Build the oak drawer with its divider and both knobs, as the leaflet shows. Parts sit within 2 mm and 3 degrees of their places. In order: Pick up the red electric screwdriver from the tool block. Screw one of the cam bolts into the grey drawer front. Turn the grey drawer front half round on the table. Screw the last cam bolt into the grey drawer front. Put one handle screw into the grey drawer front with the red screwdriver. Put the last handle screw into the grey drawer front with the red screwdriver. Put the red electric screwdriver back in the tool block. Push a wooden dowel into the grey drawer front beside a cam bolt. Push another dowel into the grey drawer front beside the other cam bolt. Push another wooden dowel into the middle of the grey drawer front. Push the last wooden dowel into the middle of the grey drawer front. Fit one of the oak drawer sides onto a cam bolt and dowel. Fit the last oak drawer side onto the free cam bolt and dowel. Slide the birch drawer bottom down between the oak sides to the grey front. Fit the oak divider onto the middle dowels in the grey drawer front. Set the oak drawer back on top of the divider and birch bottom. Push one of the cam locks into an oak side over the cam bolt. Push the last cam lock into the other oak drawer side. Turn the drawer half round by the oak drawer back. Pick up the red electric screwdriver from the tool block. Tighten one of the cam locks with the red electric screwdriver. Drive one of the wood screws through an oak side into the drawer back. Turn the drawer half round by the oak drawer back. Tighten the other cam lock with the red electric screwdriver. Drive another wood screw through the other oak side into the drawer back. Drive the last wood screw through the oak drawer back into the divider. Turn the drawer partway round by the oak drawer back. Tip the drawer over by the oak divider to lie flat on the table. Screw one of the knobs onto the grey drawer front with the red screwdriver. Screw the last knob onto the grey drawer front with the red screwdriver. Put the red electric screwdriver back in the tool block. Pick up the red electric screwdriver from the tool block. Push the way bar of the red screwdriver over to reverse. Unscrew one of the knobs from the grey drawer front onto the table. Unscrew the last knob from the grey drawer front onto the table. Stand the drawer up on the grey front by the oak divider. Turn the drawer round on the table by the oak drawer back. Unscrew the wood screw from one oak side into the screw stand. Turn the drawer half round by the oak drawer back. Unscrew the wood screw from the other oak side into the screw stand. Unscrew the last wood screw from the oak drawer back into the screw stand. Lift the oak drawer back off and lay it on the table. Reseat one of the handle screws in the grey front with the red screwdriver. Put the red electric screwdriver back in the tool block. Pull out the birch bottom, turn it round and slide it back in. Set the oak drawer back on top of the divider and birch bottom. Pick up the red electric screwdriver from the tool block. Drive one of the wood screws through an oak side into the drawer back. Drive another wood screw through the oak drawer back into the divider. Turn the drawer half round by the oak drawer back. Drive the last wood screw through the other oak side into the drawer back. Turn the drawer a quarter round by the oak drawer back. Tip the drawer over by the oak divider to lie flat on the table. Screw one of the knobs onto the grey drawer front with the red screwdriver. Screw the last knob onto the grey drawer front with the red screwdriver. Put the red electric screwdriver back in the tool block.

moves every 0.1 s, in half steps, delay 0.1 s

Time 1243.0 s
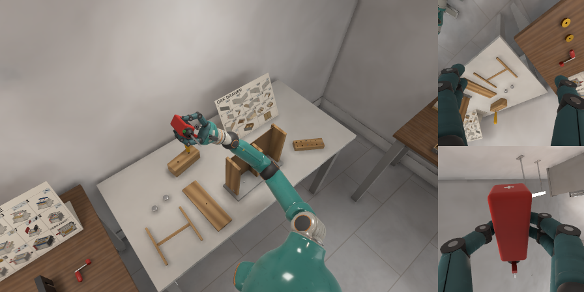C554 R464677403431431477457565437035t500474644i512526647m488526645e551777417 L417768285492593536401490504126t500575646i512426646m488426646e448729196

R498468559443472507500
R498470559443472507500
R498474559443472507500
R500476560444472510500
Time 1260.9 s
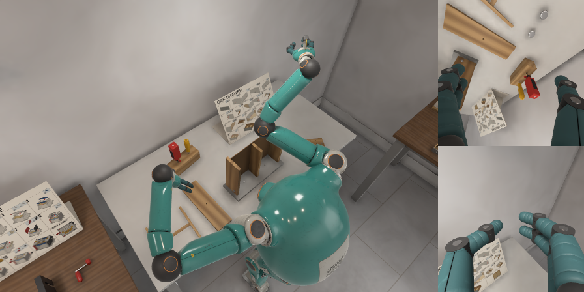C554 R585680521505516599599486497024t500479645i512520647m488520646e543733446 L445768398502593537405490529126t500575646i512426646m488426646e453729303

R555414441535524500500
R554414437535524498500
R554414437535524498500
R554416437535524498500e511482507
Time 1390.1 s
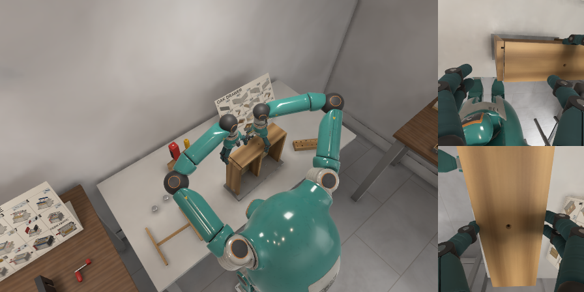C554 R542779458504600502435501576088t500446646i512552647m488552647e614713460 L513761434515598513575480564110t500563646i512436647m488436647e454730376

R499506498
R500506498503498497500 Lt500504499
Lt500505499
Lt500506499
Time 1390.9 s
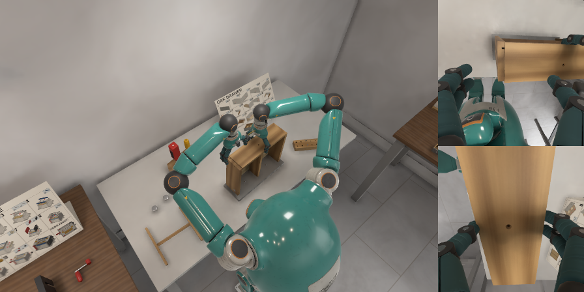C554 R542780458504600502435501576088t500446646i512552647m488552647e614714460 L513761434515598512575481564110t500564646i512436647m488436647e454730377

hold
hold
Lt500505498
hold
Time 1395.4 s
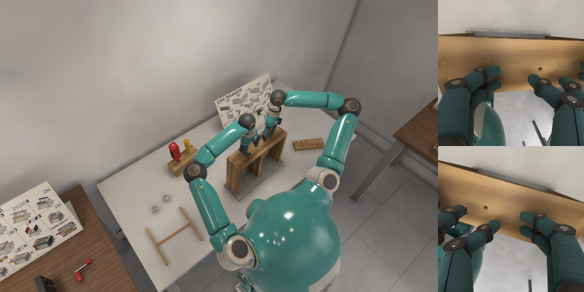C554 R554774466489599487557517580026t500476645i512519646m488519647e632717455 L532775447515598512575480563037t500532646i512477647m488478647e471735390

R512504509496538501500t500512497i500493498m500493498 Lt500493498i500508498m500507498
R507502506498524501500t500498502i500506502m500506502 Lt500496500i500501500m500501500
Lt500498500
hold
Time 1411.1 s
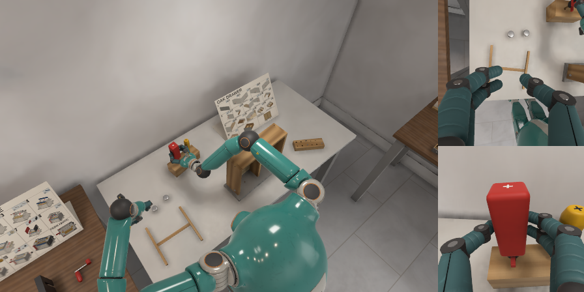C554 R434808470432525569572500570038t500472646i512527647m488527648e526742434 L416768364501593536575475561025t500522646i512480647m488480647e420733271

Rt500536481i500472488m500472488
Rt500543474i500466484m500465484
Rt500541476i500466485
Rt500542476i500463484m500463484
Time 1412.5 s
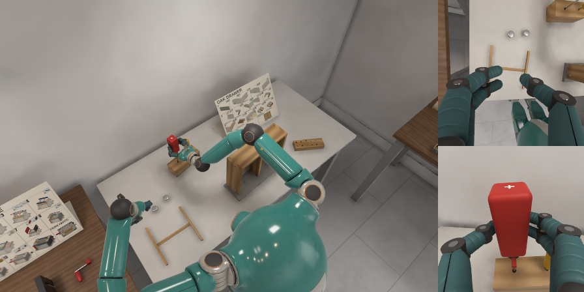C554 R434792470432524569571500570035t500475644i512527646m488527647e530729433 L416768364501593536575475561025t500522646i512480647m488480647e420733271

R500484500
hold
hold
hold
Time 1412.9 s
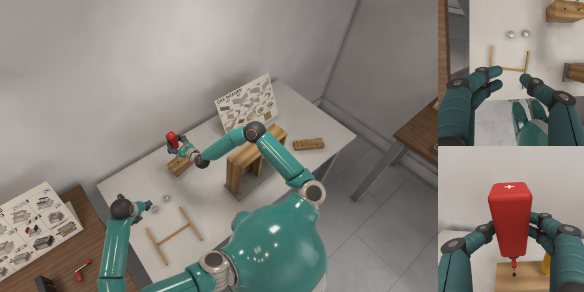C554 R434786470432524569571500570035t500475644i512527646m488527647e531726432 L416768364501593536575475561025t500522646i512480647m488480647e420733271

B499499500
B493495500
B481487500
B470479500
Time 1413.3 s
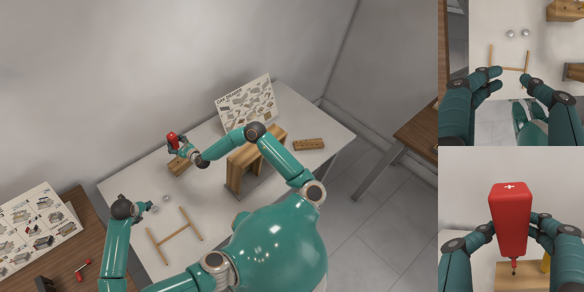C554 R434787470432524569571500570035t500475644i512527646m488527647e532726432 L416768364502593536575475561025t500522646i512480647m488480647e422733271

B465475500
B466476500
B474482500
B487491500
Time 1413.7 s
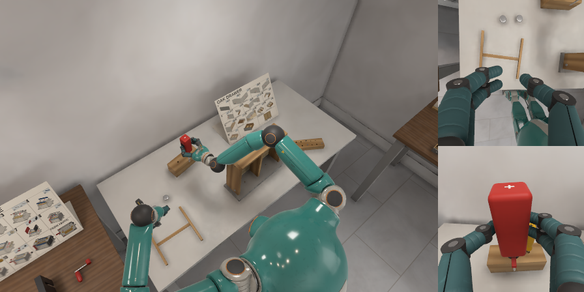C554 R454786464432524569571500570035t500475644i512527646m488527647e548726427 L435767358501593536575476561025t500522646i512480647m488480647e437733266

hold
hold
hold
hold
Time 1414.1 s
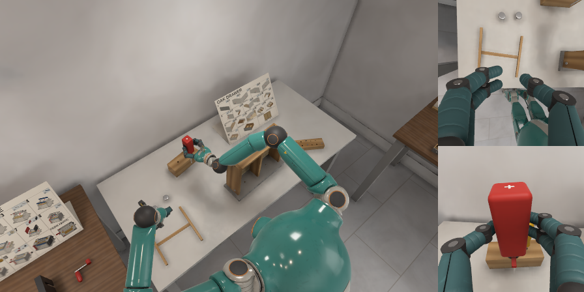C554 R455787464432524569571500570035t500475644i512527646m488527647e552726425 L436768358501593536575475561025t500522646i512480647m488480647e441733264

hold
hold
hold
hold
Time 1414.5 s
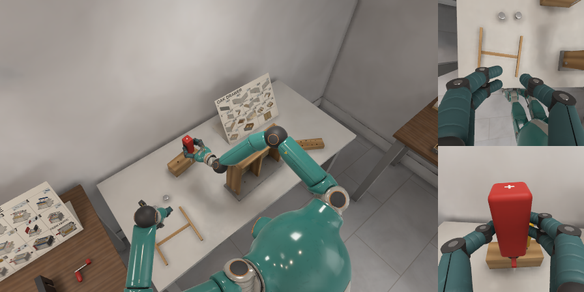C554 R455787464432524569571500570035t500475644i512527646m488527647e552726425 L436768358501593536575475561025t500522646i512480647m488480647e441733264

hold
R502482499
R500460500
R500426500
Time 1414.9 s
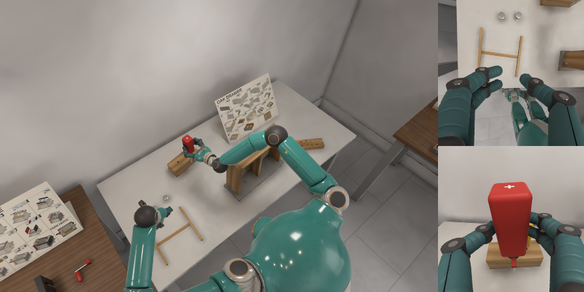C554 R455786463432524569571500570035t500475644i512527646m488527647e552725425 L436768358501593536575475561025t500522646i512480647m488480647e441733264

R500400500e525436481
R500382500m500463483e528428476
R500384500e529434472
R504392507e537452490
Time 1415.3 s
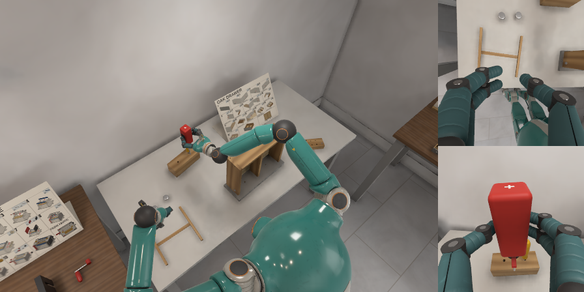C554 R455763463432524569571500570035t500475644i512527646m488527647e557713422 L436768358501593536575475561025t500522646i512480647m488480647e441733264

R512412517496500501500e543472510
R528448539489500502500
R546492560485500503500
R558526577481500504500
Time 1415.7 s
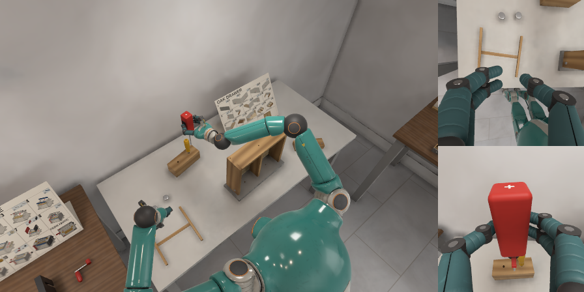C554 R459748469432527568571504570035t500475644i512527646m488527647e566705423 L436768358501593536575475561025t500522646i512480647m488480647e441733264

R567540583478500505500e566520550
R575542583480500508500e575536559
R579538576482500508500e581544558
R583546575482502506500e579542547
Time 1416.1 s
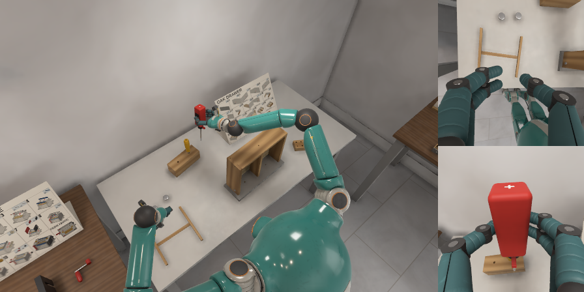C554 R474757487430534563571518568035t500475644i512527646m488527647e581710434 L436768358501593536575475561025t500522646i512480647m488480647e441732264

R584530571486502507500e582536538
R592530565488502507500e587540533
R600538565488504507500e588542527
R599526560492504508500e588540519
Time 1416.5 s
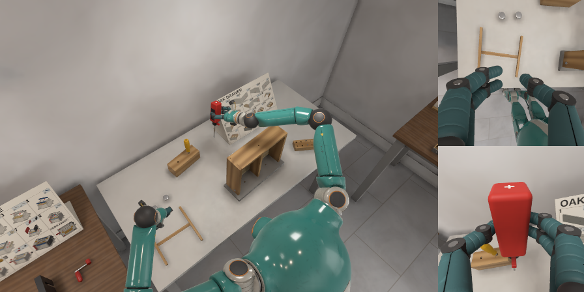C554 R493765502430537561571529565035t500475644i512527646m488527647e599720443 L436768358501593536575475561025t500522646i512480647m488480647e441733264

R598522554494504509500e586540510 Le498502500
R602524548494504507500e583538503
R604516545496504507500e585536495
R607522542497506505500e584538493
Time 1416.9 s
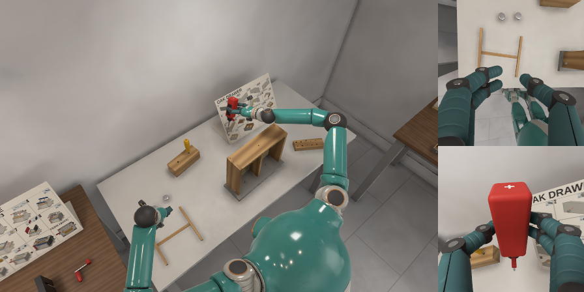C554 R512769512429535561570535562035t500475644i512527646m488527647e618728445 L436767358501593536575475561025t500522646i512480647m488480647e441733264

R608514538499506506500e584536485 Le502496500
R612504530501504504500e581526478
R619500528503506505500
R617506519503506503500
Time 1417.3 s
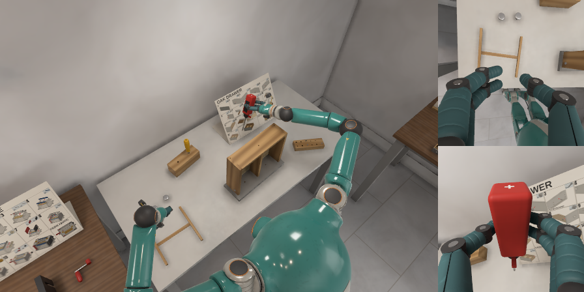C554 R539773521430533564572539558035t500475644i512527646m488527647e636735442 L436767358501593536575475561025t500522646i512480647m488480647e441733264

R614498514506504501500
R615492510506504501500
R609490507506506499500
R571492502
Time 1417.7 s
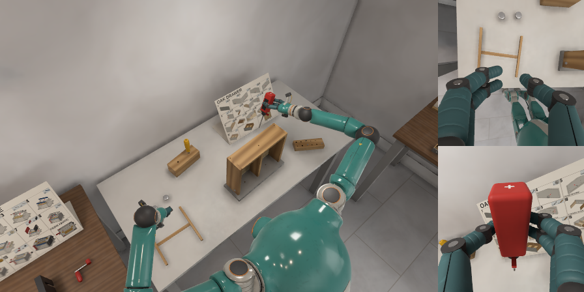C554 R565772524433530568573537557035t500475644i512527646m488527647e651737433 L436768358501593536575475561025t500522646i512480647m488480647e441733264

R533496500
R513496499502500500500
R511496498t500541477i500463483m500462482
R513496497
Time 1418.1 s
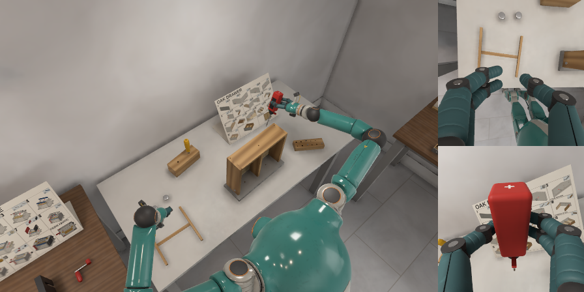C554 R572771524433528569574536557035t500475644i512527646m488527647e657736428 L436768358501593536575475561025t500522646i512480647m488480647e441733264

R513496499
R513498499502502499500
R513496499
R513496499
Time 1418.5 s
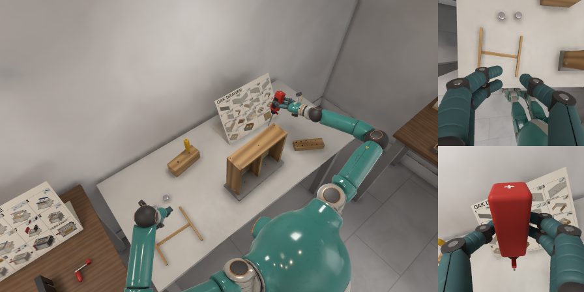C554 R575771524434528570575535556035t500475644i512527646m488527647e658736427 L436768358501593536575475561025t500522646i512480647m488480647e441733264

R513496497
R515496499502500500500
R515498499
R515498499
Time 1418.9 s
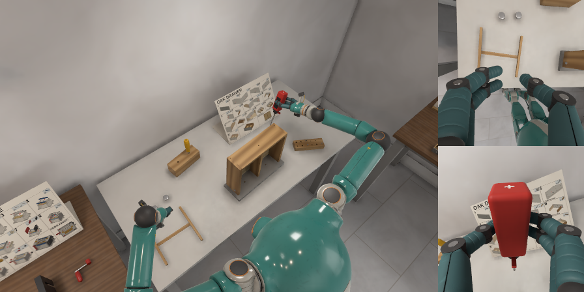C554 R578770524434527570575534557035t500475644i512527646m488527647e660736425 L436768358501593536575475561025t500522646i512480647m488480647e441733264

R513498497
R513496497
R513496497500500498500
R513496499
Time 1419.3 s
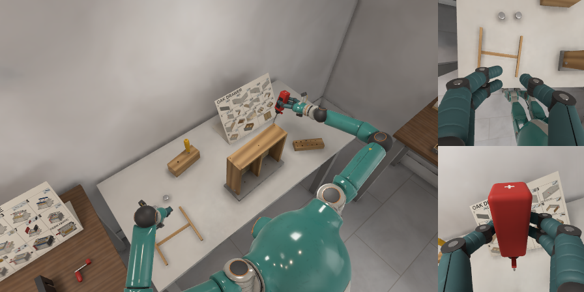C554 R581770523434527571575534557035t500475644i512527646m488527647e661736424 L436768358501593536575475561025t500522646i512480647m488480647e441733264

R538488495503502497500e512482476
R581476486508504494500e527470453
R615462476512504491500e537458429
R614450467514502491500
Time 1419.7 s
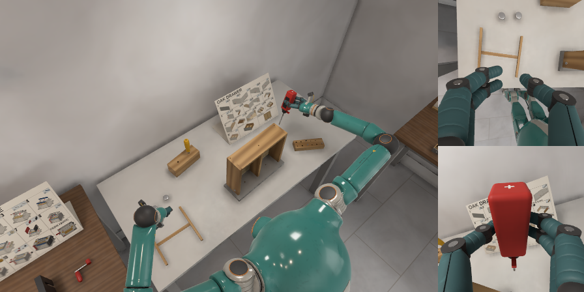C554 R593767522437527573577529556035t500475644i512527646m488527647e664733419 L436768358501593536575475561025t500522646i512480647m488480647e441733264

R597450461515500489500
R590446457516500485500
R585444452514498483500
R579440445515498481500
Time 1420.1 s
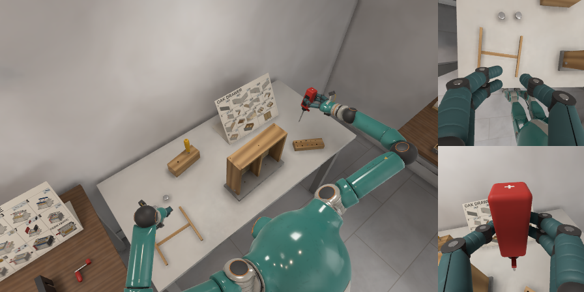C554 R614755513439524576580515559035t500475644i512527646m488527647e670724402 L436768358501593536575475561025t500522646i512480647m488480647e441733264

R563464449514498483500e501464434
R542506463511498488500e505488460
R523556481506498493500
R510590494
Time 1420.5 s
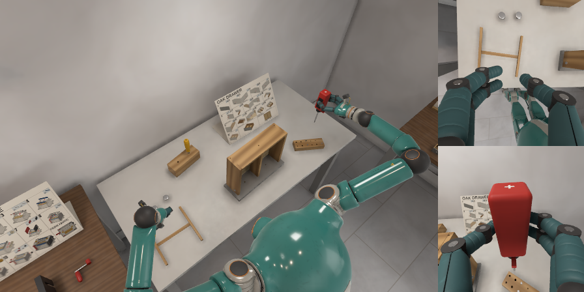C554 R626752503441524577580501561035t500475644i512527646m488527647e671717388 L436768357501593536575475561025t500522646i512480647m488480647e441733264

R502610500500500498500
R498616500
R499614498e521574523
R499612498e515572524
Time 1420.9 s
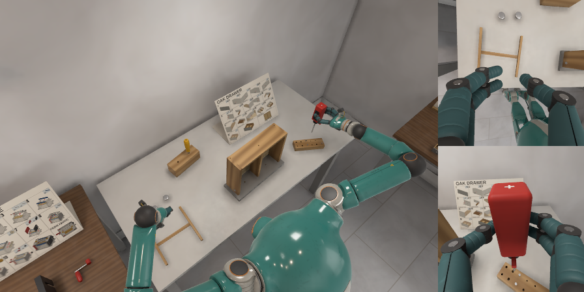C554 R627776503441524577580500561035t500475644i512527646m488527647e677729392 L436768358501593536575475561025t500522646i512480647m488480647e441733264

R498590500e504548526
R498562500500500500500e496520526
R500532498e496504518
R500512498e498498508
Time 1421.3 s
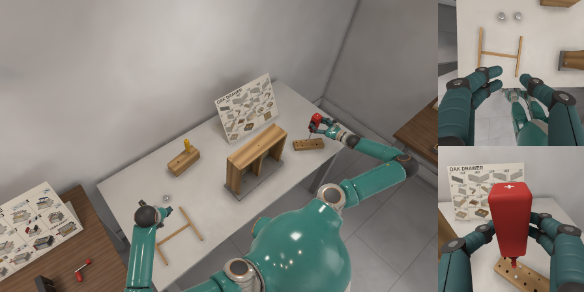C554 R626794503441524577580500561035t500475644i512527646m488527647e678739397 L436768358501593536575475561025t500522646i512480647m488480647e441733264

hold
hold
R500500500
R502508499
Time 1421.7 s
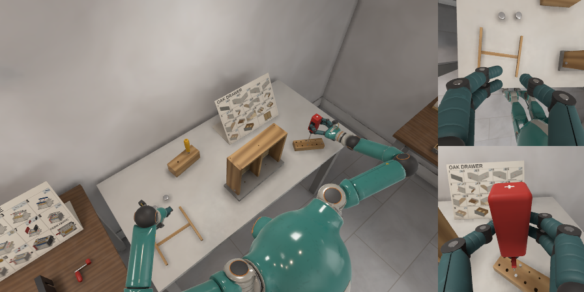C554 R627794503441524577580500561035t500475644i512527646m488527647e678739398 L436768358501593536575475561025t500522646i512480647m488480647e441733264

R504518499
R506524499e492498517
R506522499e492496517
Re496498509
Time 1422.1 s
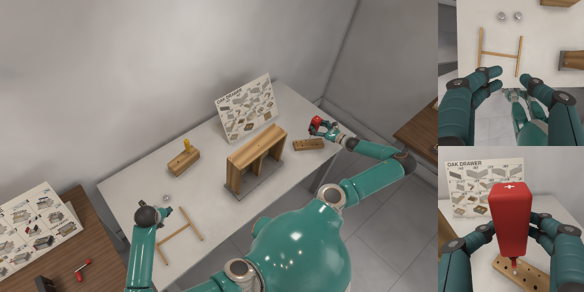C554 R628799503441524577580500561035t500475644i512527646m488527647e677739400 L436768358501593536575475561025t500522646i512480647m488480647e441733264

R500500500
hold
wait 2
Rt500541478
R500500498
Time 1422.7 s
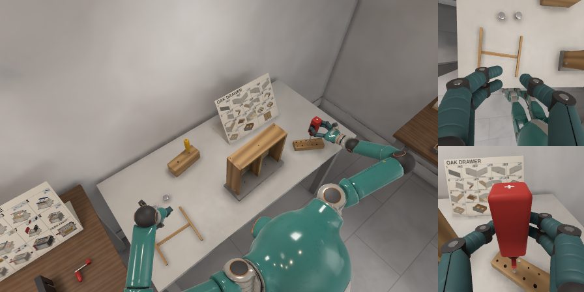C554 R628800503441524577580500561035t500475644i512527646m488527647e677739401 L436768358501593536575475561025t500522646i512480647m488480647e441733264

R500504498
R500508500
R500508500
R500508500
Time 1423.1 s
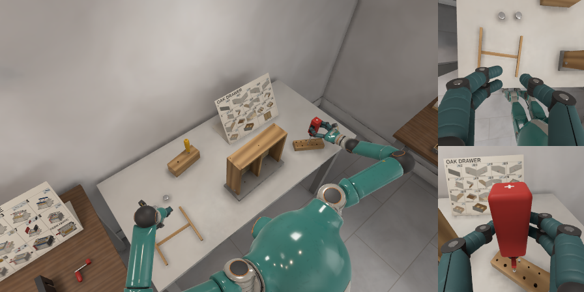C554 R628801503441524577580500561035t500475644i512527646m488527647e676739402 L436768358501593536575475561025t500522646i512480647m488480647e441733264

R502512499
R502512499
hold
hold
